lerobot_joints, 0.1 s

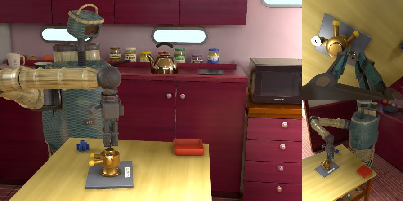R joints 114 26 81 87 111 93 -24, 784 -25 119, 0 0 -100, -99 10 0, 26. Torso joints 399. Base. Camera 2112 -328 610, -92 32 -24, 33 94 0
{"j1.pos": 113.6, "j2.pos": 26.5, "j3.pos": 81.0, "j4.pos": 87.5, "j5.pos": 110.8, "j6.pos": 92.9, "j7.pos": -24.2, "grip.pos": 23, "t1.pos": 399.4, "forward.pos": 0.0, "left.pos": 0.0, "turn_left.pos": 0.0}

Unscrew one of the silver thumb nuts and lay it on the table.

{"j1.pos": 115.5, "j2.pos": 26.2, "j3.pos": 78.2, "j4.pos": 87.6, "j5.pos": 112.4, "j6.pos": 91.0, "j7.pos": 1.2, "grip.pos": 23, "t1.pos": 399.3, "forward.pos": 0.0, "left.pos": 0.0, "turn_left.pos": 0.0}
